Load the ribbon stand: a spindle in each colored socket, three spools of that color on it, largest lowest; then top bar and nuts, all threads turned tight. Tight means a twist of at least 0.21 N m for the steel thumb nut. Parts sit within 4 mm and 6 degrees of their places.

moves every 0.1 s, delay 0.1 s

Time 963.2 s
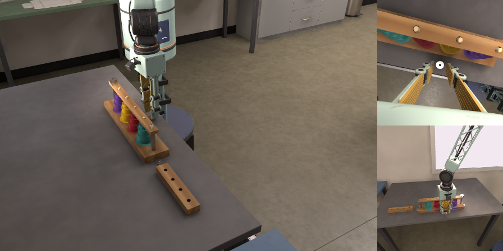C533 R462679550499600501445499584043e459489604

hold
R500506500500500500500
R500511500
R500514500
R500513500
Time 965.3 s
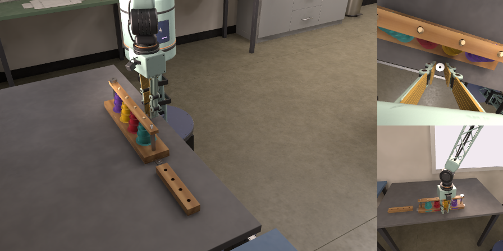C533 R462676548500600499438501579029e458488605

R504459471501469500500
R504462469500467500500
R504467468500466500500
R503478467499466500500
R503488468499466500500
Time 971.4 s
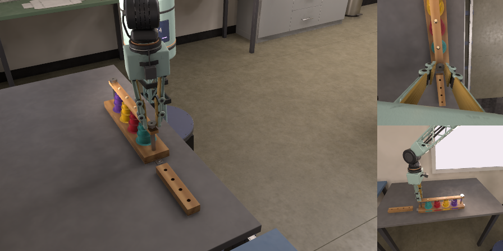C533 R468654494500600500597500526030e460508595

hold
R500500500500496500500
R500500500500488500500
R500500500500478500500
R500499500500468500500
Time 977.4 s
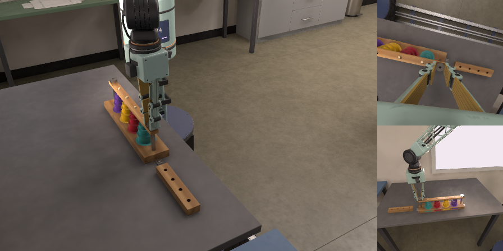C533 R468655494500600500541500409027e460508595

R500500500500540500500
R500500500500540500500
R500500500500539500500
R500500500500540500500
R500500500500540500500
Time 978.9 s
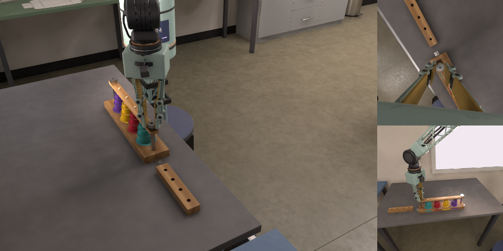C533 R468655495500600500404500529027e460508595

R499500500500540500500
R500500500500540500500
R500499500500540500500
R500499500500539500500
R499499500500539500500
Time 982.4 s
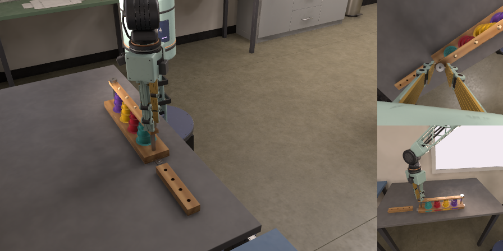C533 R468655494500600500517500599039e460508594

R500500500500460500500
R500500500500460500500
R500500500500461500500
R500500500500461500500
R500500500500460500500
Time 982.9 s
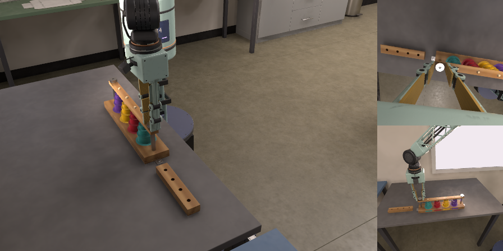C533 R468655495500600500444500583039e460508595

R500500500500460500500
R500500500500460500500
R500500500500460500500
R500500500500460500500
R500500500500461500500
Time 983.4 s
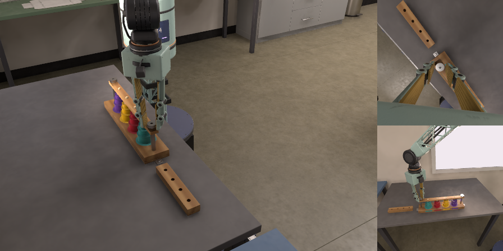C533 R468655495500600500402500521039e460508595

R500500500500461500500
R500500500500460500500
R500500500500460500500
R500500500500460500500
R500500500500460500500
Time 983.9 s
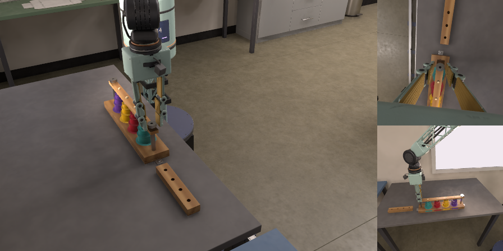C533 R468655495500600500415500448039e460508595

R500500500500461500500
R500500500500461500500
R500500500500460500500
R500500500500460500500
R500500500500460500500
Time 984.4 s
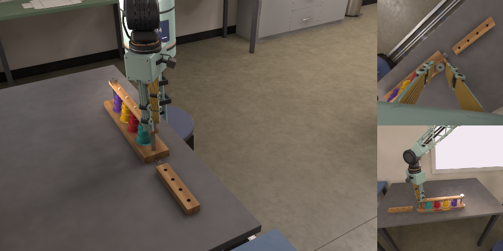C533 R468655495500600500474500403039e460508595

R500500500500460500500
R500500500500460500500
R500500500500460500500
R500500500500461500500
R500500500500461500500
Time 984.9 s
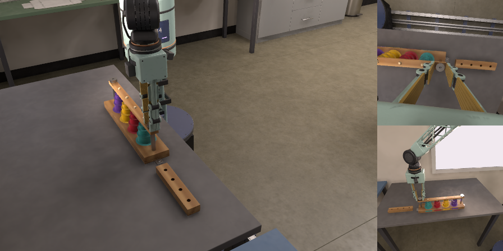C533 R468655495500600500549500413039e460508595

R500500500500460500500
R500500500500460500500
R500500500500460500500
R500500500500464500500
R500500500500479500500
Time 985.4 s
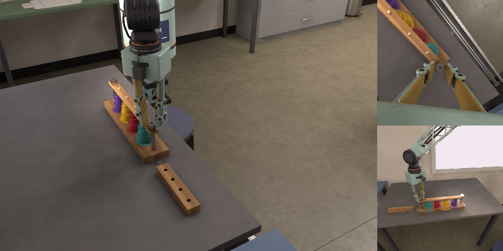C533 R468655495500600500595500470039e460508595

hold
hold
R500500500500500500461
hold
hold
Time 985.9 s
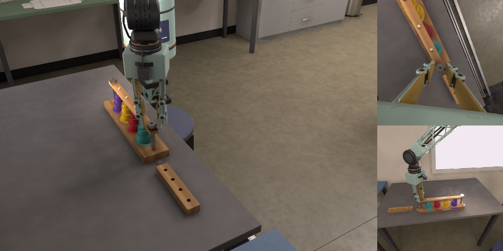C533 R468655495500600500599500489039e460508595

hold
hold
hold
hold
R499500500500505500500
R500500500500513500500
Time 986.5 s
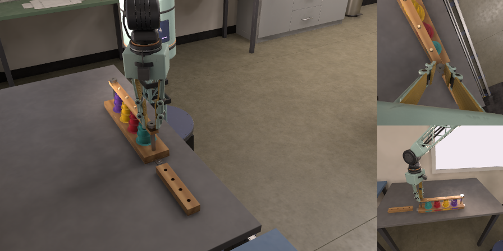C533 R468655495500600500599500489029e460508595

R500500500500523500500
R500500500500533500500
R499500500500538500500
R499500500500540500500
R499500500500540500500
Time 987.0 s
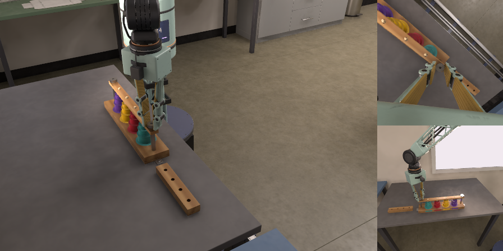C533 R468655495500600500583500444029e460508594

R499500500500540500500
R499500500500540500500
R499500500500540500500
R499500500500539500500
R499500500500540500500
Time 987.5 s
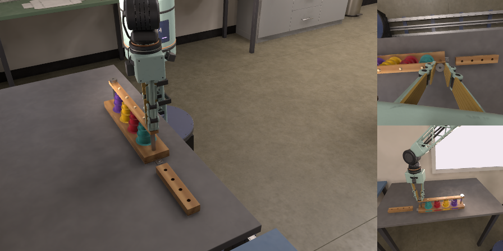C533 R468655494500600500521500402029e460508594

R499500500500540500500
R499500500500540500500
R499499500500540500500
R499499500500540501500
R499499501500539501500
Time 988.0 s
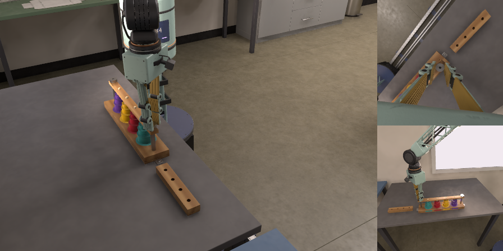C533 R468655494501600500447500415029e460508594

R499499501500539500500
R499499501500540500500
R499499501500540500500
R499499501501540500500
R499499501500540500500
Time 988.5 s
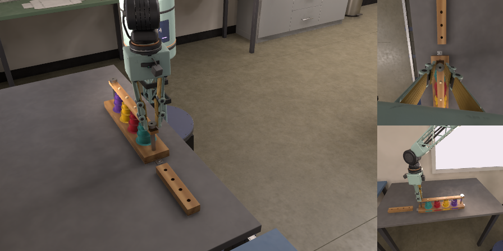C533 R468655494500600499403500474029e460508595

R500499501500540500500
R500499501500540500500
R500499501501540500500
R500499501501539500500
R500499501500539500500
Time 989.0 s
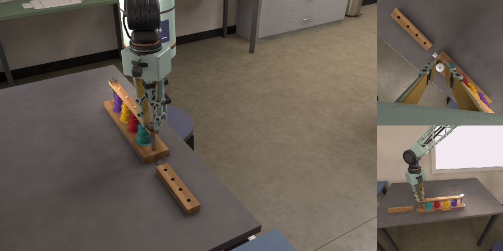C533 R468655494500600500413500549029e460508595

R500499501500540500500
R500499501500540500500
R500499500500540499500
R500499500500540499500
R500499500500540500500
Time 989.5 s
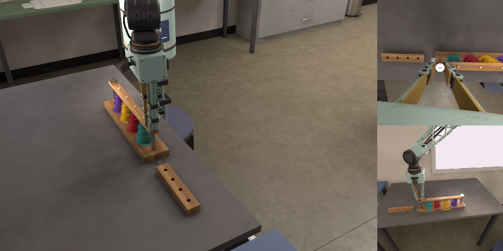C533 R468655494500600500470500595029e460508595

R500499500500540500500
R500499500500539500500
R500499500500539500500
R500499500500540500500
R500499500500540500500
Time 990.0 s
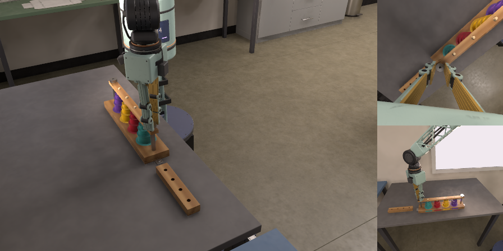C533 R468655495500600500544500590029e460508594

R500499500499540500500
R500499500500540500500
R500499500500539500500
R500499500500526500500
R500499500499510500500
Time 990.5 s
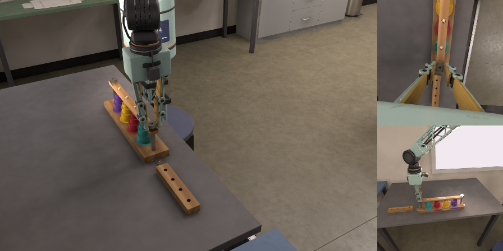C533 R468655495500600501594500535029e460509594

hold
hold
hold
hold
hold
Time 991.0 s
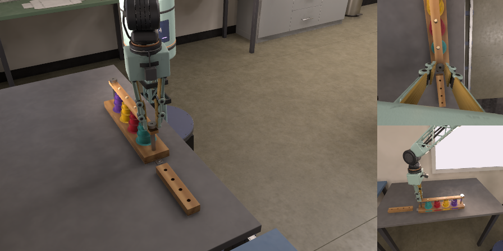C533 R468655495500600500596500526029e460508594

R499498500
hold
hold
R500498500500500500510
hold
hold
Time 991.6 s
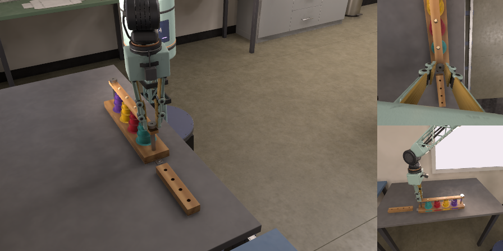C533 R468655495500600500596500526030e460508595

hold
R500501500500497500500
R500501500500490500500
R500501500500481500500
R500501500500470500500
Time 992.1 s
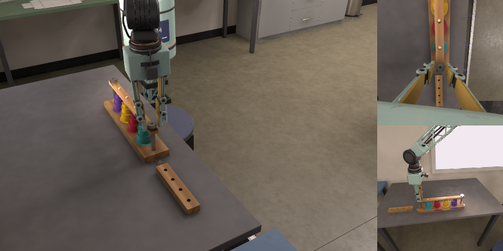C533 R468655495500600500593500536039e460508595

R500500500500462500500
R500500500500460500500
R500500500500460500500
R500500500500460500500
R500500500500460500500
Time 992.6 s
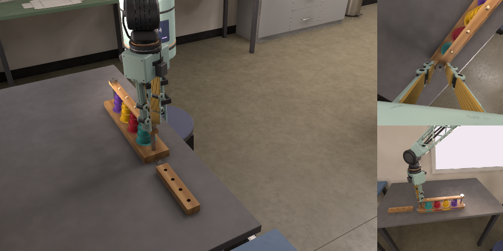C533 R468655495500600500546500589039e460508595

R500500500500460500500
R500500500500460500500
R500500500500461500500
R500500500500461500500
R500500500500460500500
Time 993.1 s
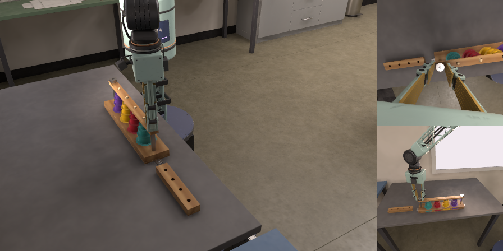C533 R468655495500600500473500596039e460508595

R500500500500460500500
R500500500500461501500
R500500500500461501500
R500500500500460500500
R499500500500460500500
